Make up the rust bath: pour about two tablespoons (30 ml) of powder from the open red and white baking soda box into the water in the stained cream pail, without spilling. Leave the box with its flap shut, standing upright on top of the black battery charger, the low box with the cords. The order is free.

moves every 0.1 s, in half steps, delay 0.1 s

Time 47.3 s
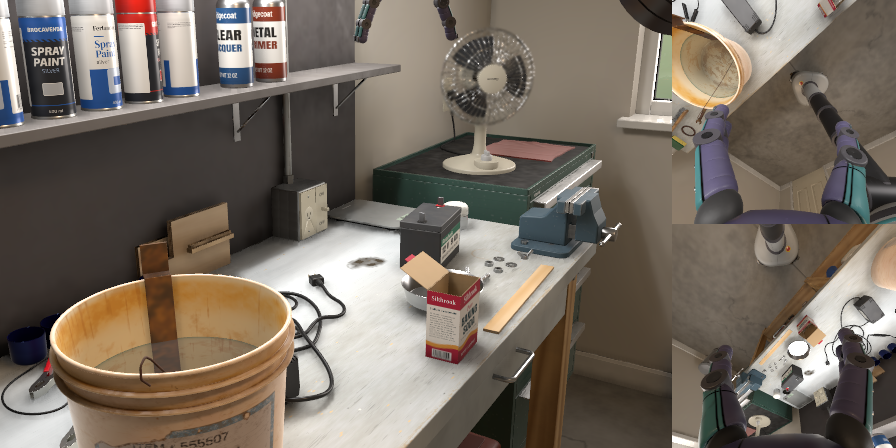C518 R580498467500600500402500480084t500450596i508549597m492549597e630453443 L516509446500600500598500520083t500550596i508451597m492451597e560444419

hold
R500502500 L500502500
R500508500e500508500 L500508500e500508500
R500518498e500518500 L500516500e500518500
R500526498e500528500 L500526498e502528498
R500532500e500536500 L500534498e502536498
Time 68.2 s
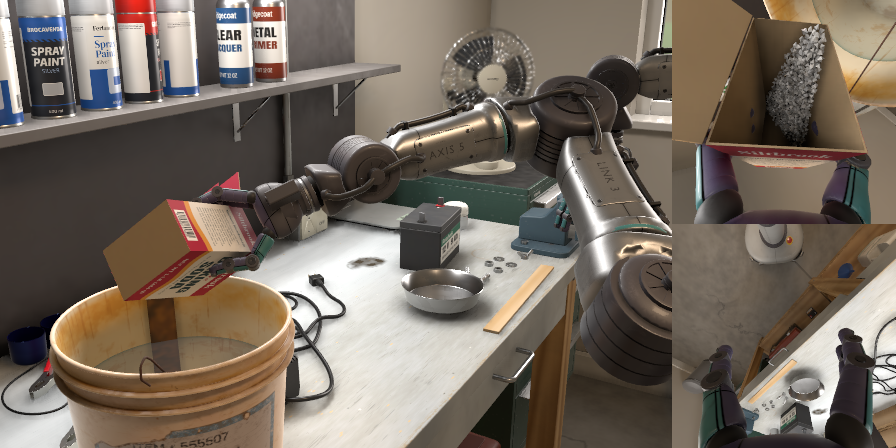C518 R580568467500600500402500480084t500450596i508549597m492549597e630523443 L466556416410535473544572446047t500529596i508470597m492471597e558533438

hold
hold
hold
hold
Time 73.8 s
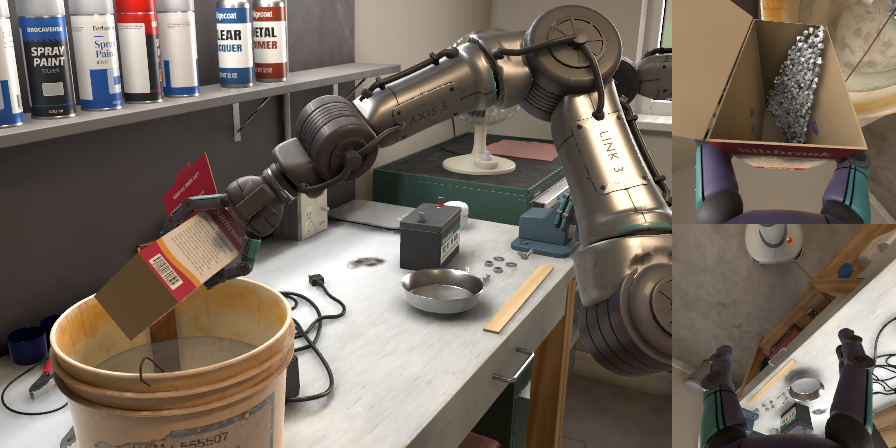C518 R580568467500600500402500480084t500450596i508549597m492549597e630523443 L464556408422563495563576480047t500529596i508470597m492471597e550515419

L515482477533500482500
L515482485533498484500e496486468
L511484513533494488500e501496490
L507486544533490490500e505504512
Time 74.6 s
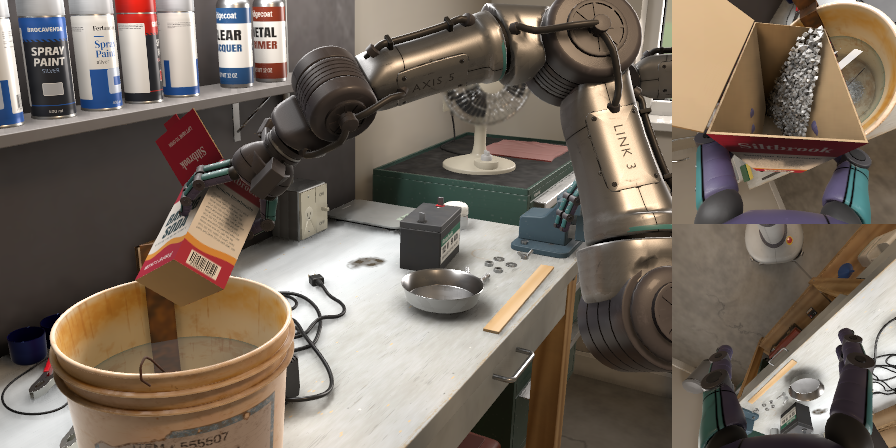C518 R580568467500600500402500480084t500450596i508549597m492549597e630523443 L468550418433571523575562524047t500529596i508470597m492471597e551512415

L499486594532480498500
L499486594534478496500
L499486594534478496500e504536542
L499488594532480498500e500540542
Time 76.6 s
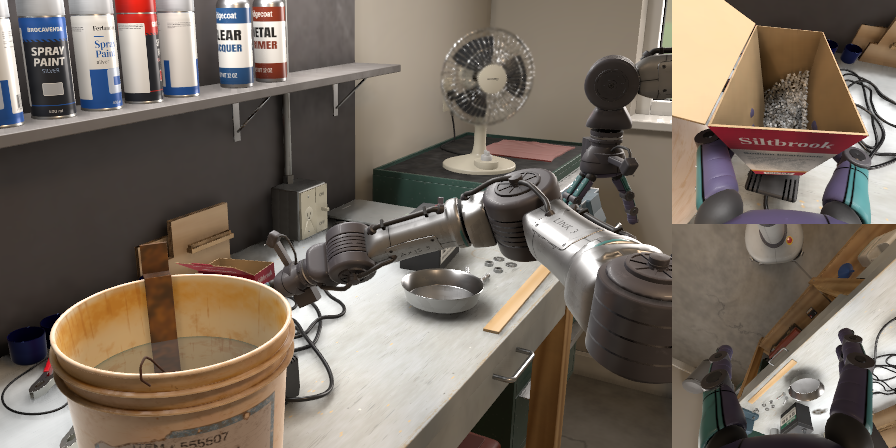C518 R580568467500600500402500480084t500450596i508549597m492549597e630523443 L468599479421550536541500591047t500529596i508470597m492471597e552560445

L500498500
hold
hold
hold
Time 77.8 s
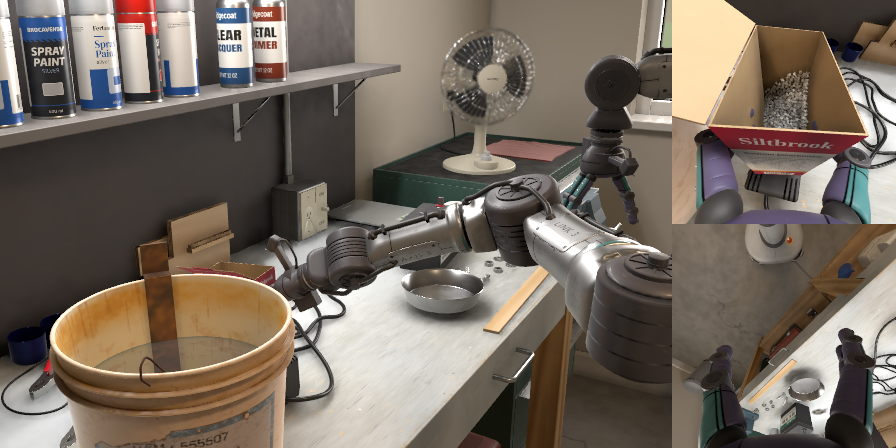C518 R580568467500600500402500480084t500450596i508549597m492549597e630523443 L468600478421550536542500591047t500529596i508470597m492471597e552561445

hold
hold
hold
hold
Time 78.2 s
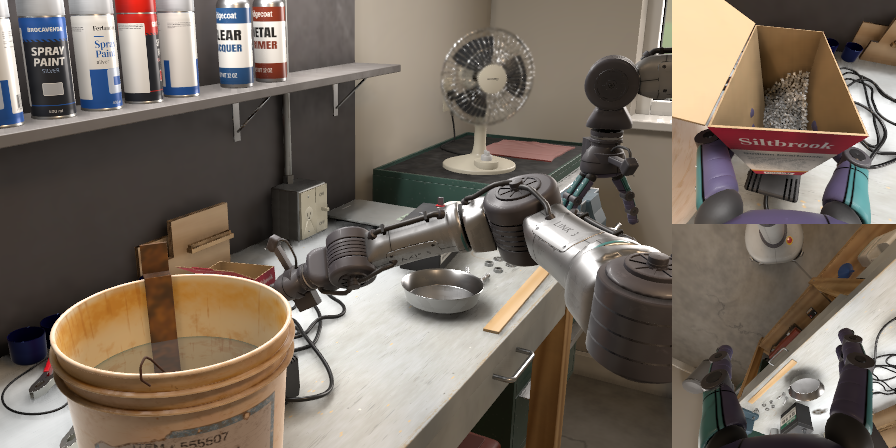C518 R580568467500600500402500480084t500450596i508549597m492549597e630523443 L468600479421550536542500591047t500529596i508470597m492471597e552561445

hold
hold
hold
hold
hold
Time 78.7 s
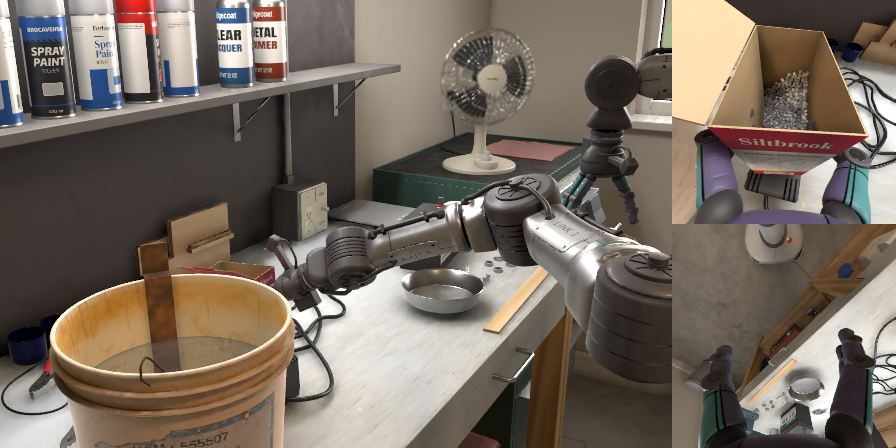C518 R580568467500600500402500480084t500450596i508549597m492549597e630523443 L468600478421550536542500591047t500529596i508470597m492471597e552561445

hold
L500500500
L502504500502500506500
L504508502505500510500
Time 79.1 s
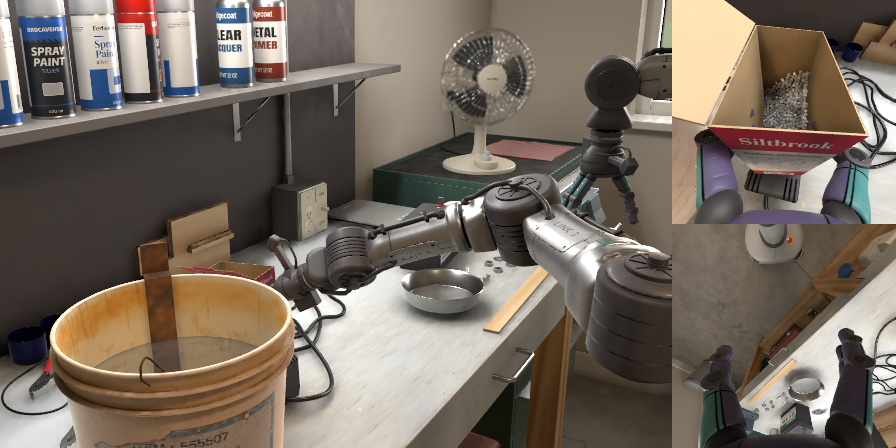C518 R580568467500600500402500480084t500450596i508549597m492549597e630523443 L468600479421550536542500591047t500529596i508470597m492471597e552561445

L504508504505500510500
L502508502504500508500
L502510502
L502510500502500502500
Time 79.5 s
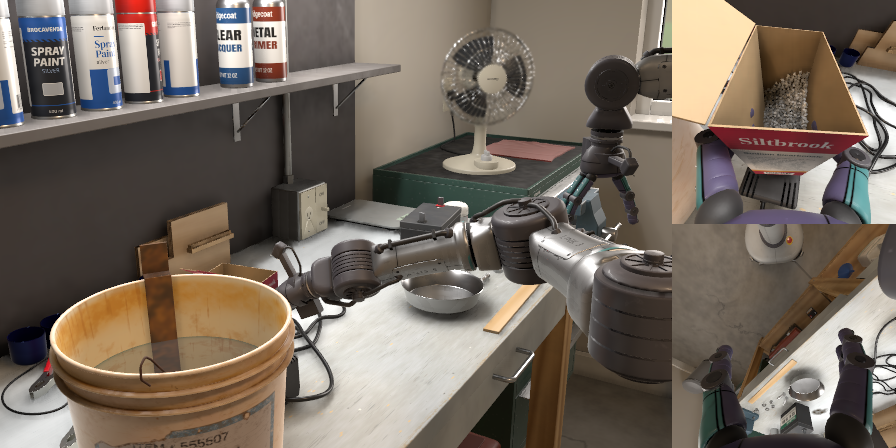C518 R580568467500600500402500480084t500450596i508549597m492549597e630523443 L469602479418544537542500591047t500529596i508470597m492471597e554568446

L500508500
L500508500
L500498500
hold
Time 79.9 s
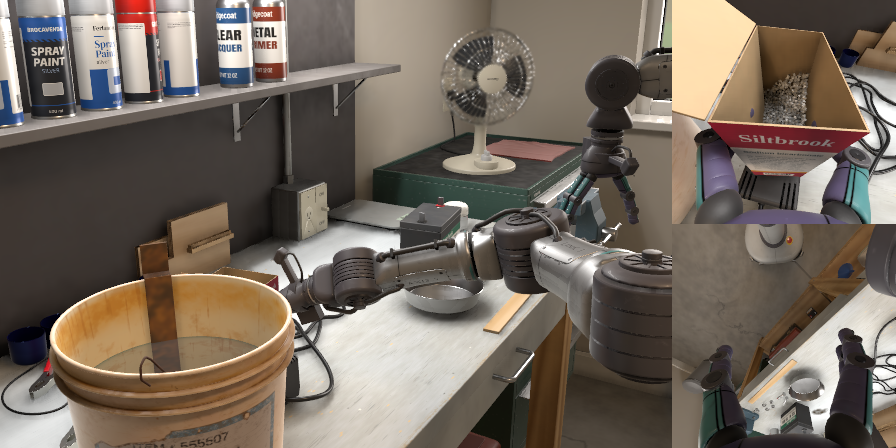C518 R580568467500600500402500480084t500450596i508549597m492549597e630523443 L469603479418543538542500591047t500529596i508470597m492471597e555570445

hold
hold
hold
hold
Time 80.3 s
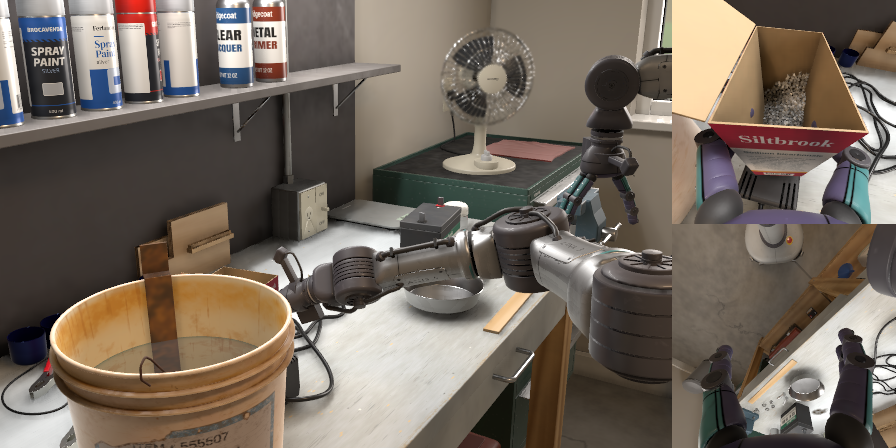C518 R580568467500600500402500480084t500450596i508549597m492549597e630523443 L469603479418543538542500591047t500529596i508470597m492471597e554570445

hold
hold
hold
hold
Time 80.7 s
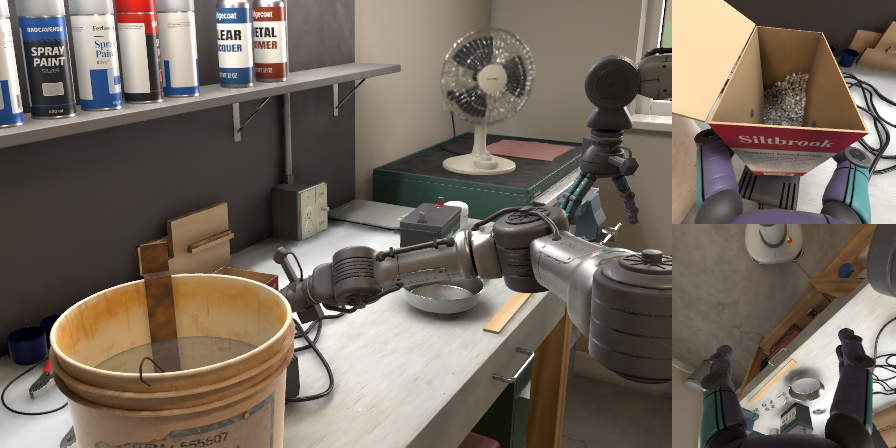C518 R580568467500600500402500480084t500450596i508549597m492549597e630523443 L469603479418543538542500591047t500529596i508470597m492471597e554570445

hold
hold
hold
L500500498t500482496i500514498m500516498
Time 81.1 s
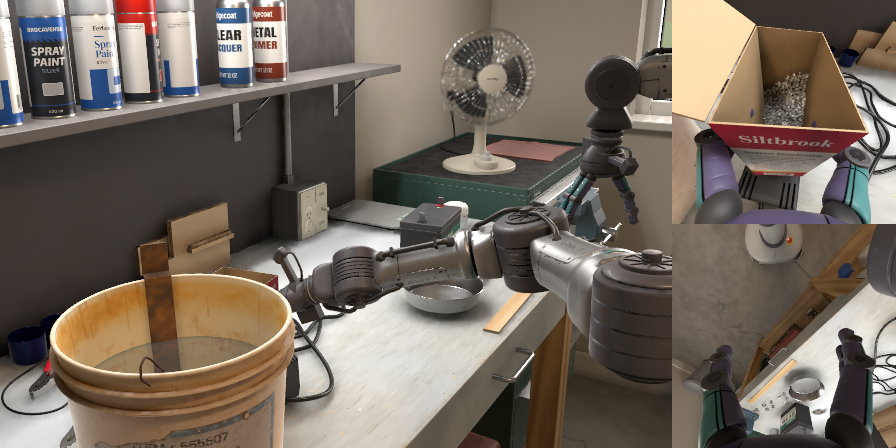C518 R580568467500600500402500480084t500450596i508549597m492549597e630523443 L469603479418543538542500591047t500529596i508470597m492471597e554570445

Lt500496500i500503500m500504500
Lt500501500i500499500m500499500
hold
Li500499500m500499500
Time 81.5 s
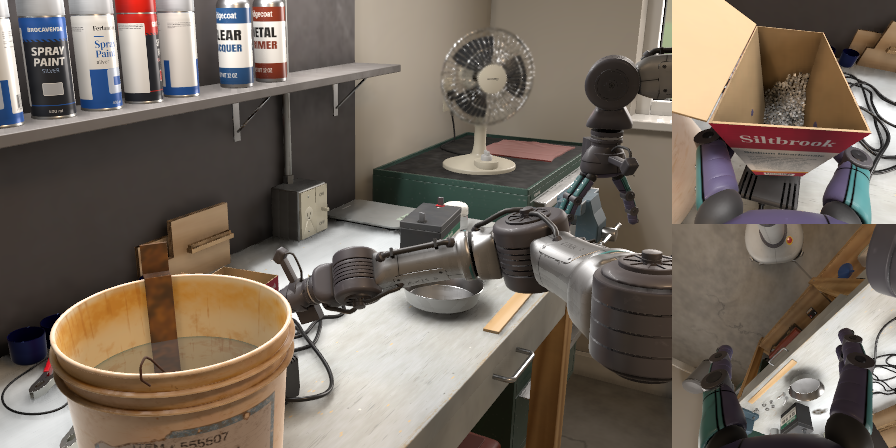C518 R580568467500600500402500480084t500450596i508549597m492549597e630523443 L469603479418543538542500591050t500531596i508469597m492470597e555570445

Lt500499500i500499500m500499500
Lt500501500i500497500m500497500
Lt500503500i500497500m500497500
hold
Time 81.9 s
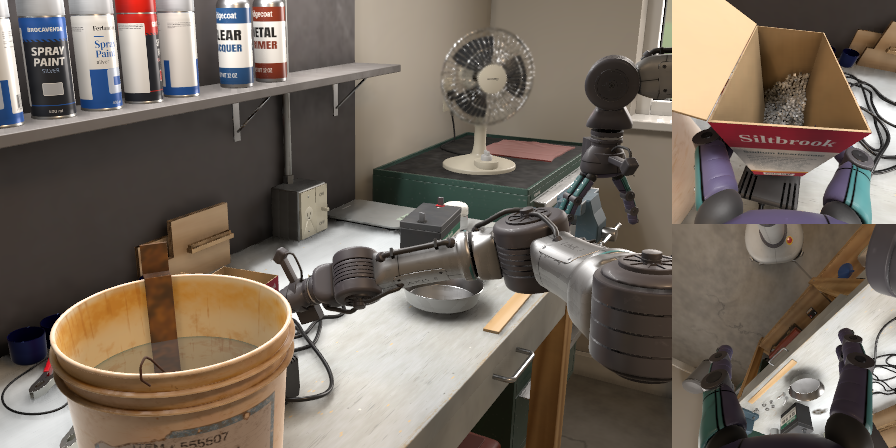C518 R580568467500600500402500480084t500450596i508549597m492549597e630523443 L469603479418543538542500591053t500532596i508468597m492468597e555570445

Li500499500m500499500
Lt500503500i500499500m500499500
L502498500498500500500i500499500m500499500
L502494498496502502500m500498500
L502488496494502504500t500502500i500497500m500497500
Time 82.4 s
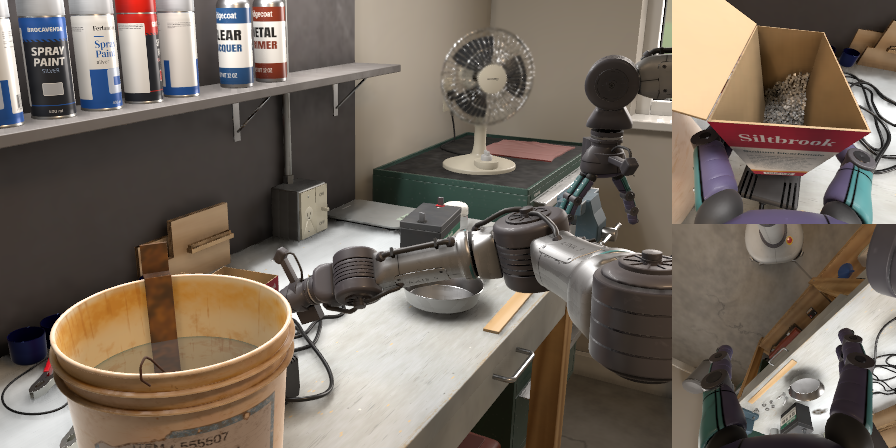C518 R580568467500600500402500480084t500450596i508549597m492549597e630523443 L469603479418543537542501591060t500536596i508465597m492465597e555570445

L504486494492504506500i500498500m500498500
L504482494492504506500t500503500i500496500m500497500
L504482494490506507500t500502500i500498500m500499500
L504482494490506507500t500503500i500496500m500496500
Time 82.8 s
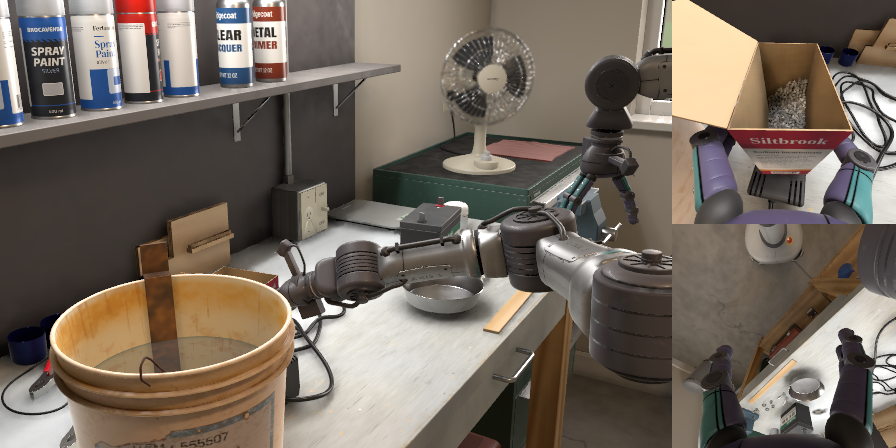C518 R580568467500600500402500480084t500450596i508549597m492549597e630523443 L469600478417542538544507589064t500538596i508462597m492463597e556570446

L504482494488506507500t500501500i500499500m500498500
L502482498482508509500t500503500i500497500m500496500
L498480500477510511500t500502500i500499500m500499500
L496480502473512512500t500503500i500496500m500497500
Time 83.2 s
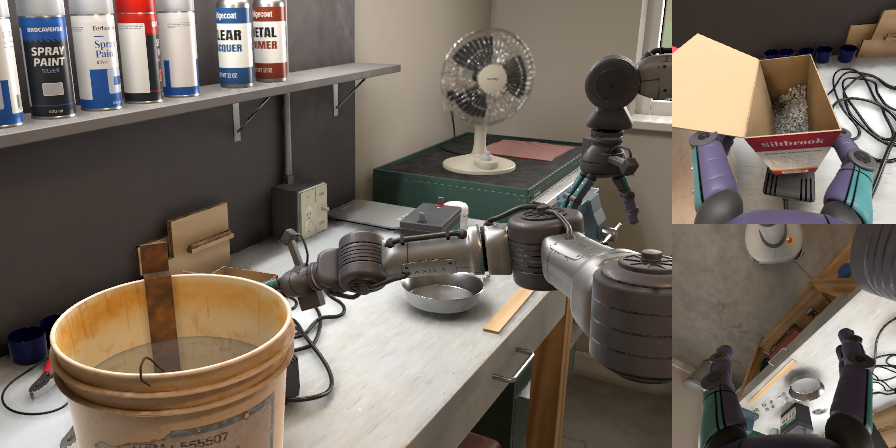C518 R580568467500600500402500480084t500450596i508549597m492549597e630523443 L470596477417541538548520585070t500541596i508460597m492459597e558570446

L496478504471514512500t500502500
L498480506471516514500i500497499
L498482508471516514500t500499500i500500499m500501500
L501486510471514514500t500499500i500501500m500501500
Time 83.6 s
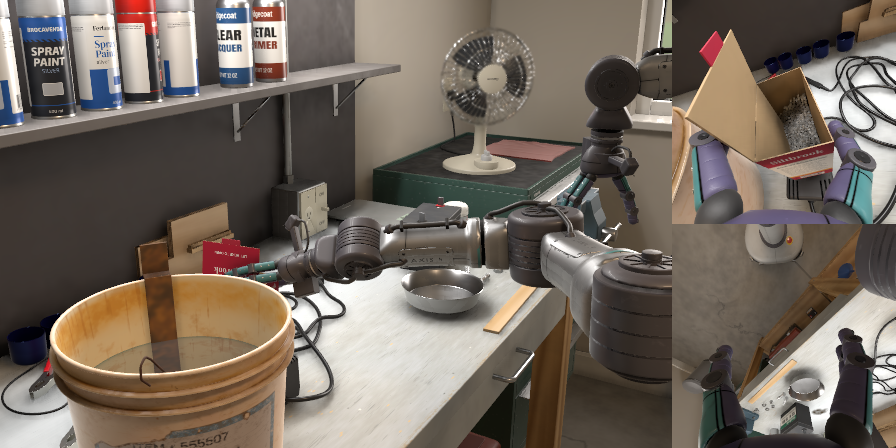C518 R580568467500600500402500480084t500450596i508549597m492549597e630523443 L469592478417541538554542573075t500543596i508457597m492457597e558569446

L501488510471514514500t500497500i500502500m500502500
L503494510469514514500t500498500m500501500
L503496512469514514500t500492501i500507501m500506501
L505500514471514512500t500499500i500502500m500501500
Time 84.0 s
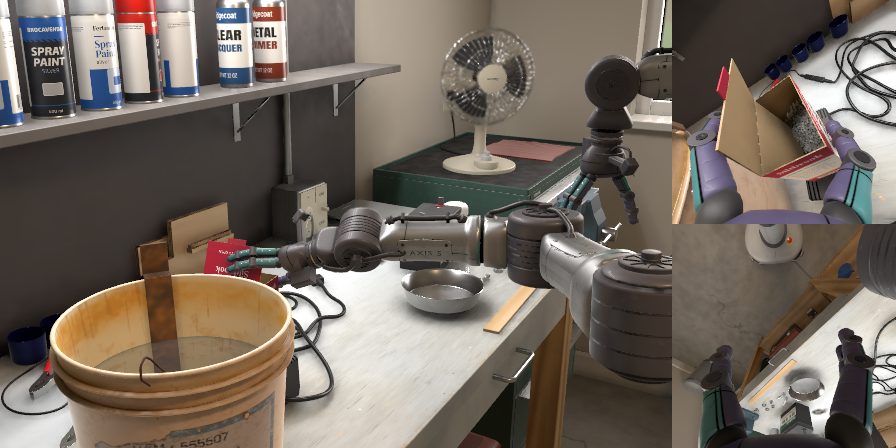C518 R580568467500600500402500480084t500450596i508549597m492549597e630523443 L469590481417540537555562556071t500541596i508458597m492459597e557569446

L505504512473514512500t500497500i500505500m500504500
L505506510475514512500i500504500m500503500
L505508510475514512500t500498500i500504500
L505510510475512512500t500498500i500505500m500504500e498518498
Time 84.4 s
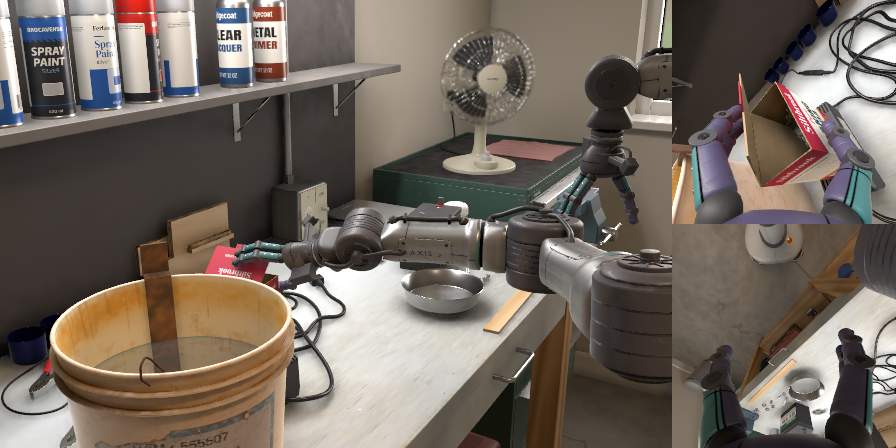C518 R580568467500600500402500480084t500450596i508549597m492549597e630523443 L470591483417541538554576536062t500537596i508463597m492463597e557571446

L504510508479510509500t500497500i500505500e502520496
L504512506482508507500m500504500
L504512506484508507500t500497500i500504500m500504500
L502510504490506505500t500497500m500504500
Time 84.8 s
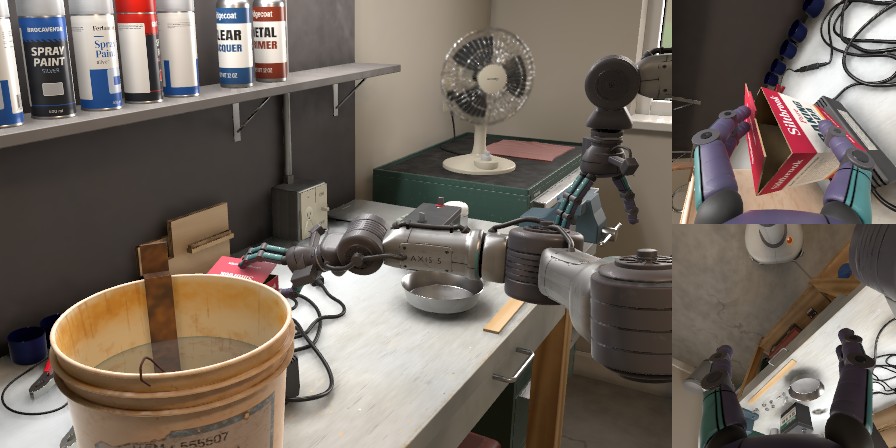C518 R580568467500600500402500480084t500450596i508549597m492549597e630523443 L471594485417541538550584520056t500535596i508468597m492467597e557574445

L500508502494502502500t500497500
L500506500t500497500
L500504500498502500500t500495500i500505500m500504500
Lt500501500i500501500m500500499
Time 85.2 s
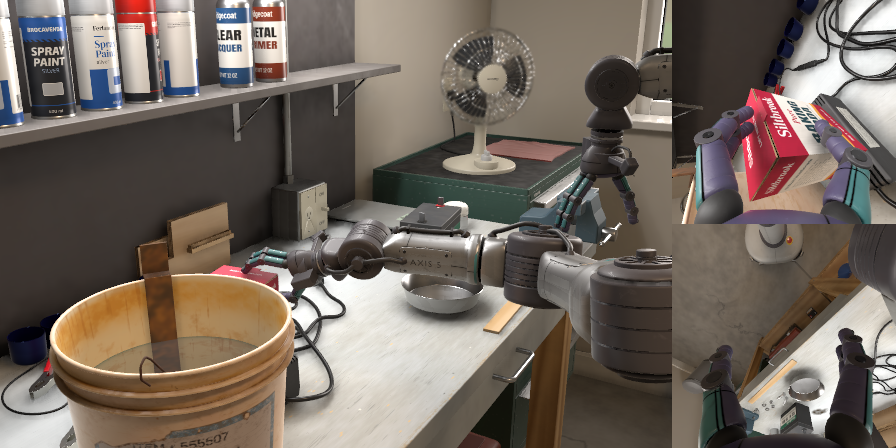C518 R580568467500600500402500480084t500450596i508549597m492549597e630523443 L471595485417541537549586515050t500531596i508470597m492470597e557576445

Lt500499500m500501500
Li500498500
hold
hold
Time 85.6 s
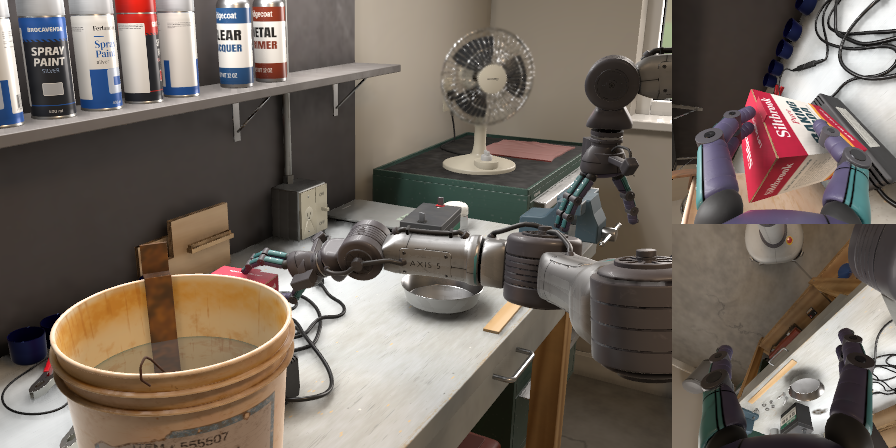C518 R580568467500600500402500480084t500450596i508549597m492549597e630523443 L471596485417541538549586514048t500530596i508471597m492470597e557576445

L502496500m500501500
L504492500t500501500i500499500m500500499
L512486497
L522480493t500502500i500498500m500498500
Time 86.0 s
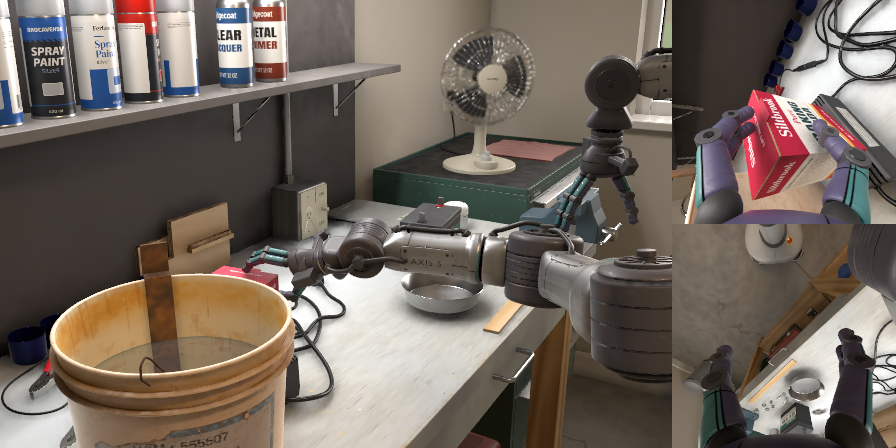C518 R580568467500600500402500480084t500450596i508549597m492549597e630523443 L472595485417541538549586515048t500530596i508471597m492471597e557575445

L533472490t500505500i500495500m500495500
L541466488t500502500i500498500m500498501e548494499
L545458483t500504500i500496500m500496500e541536490
L549456483t500501500i500499500m500499500e529564482
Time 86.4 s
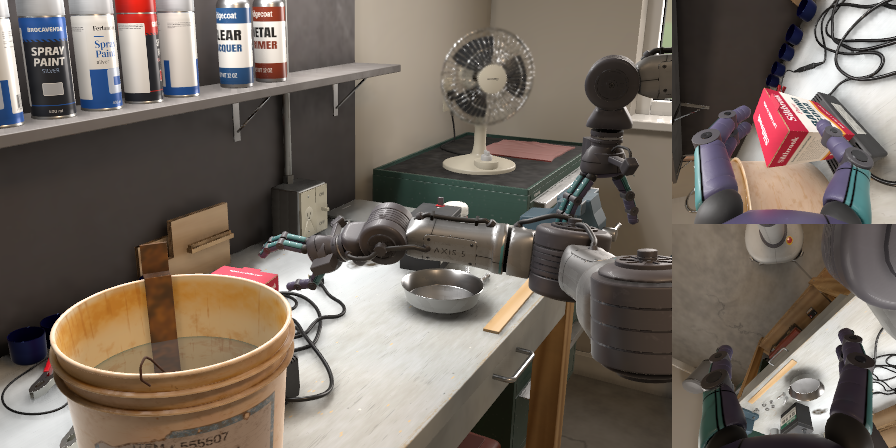C518 R580568467500600500402500480084t500450596i508549597m492549597e630523443 L479588483417541538549586515054t500533596i508467597m492467597e565574445

L549458487t500504500i500496500m500496500e517564479
L543462487t500501500i500499500m500499500e511544483
L533470490t500504500i500496500m500496500e507524490
L522480495t500506500i500493500m500494500e506512494
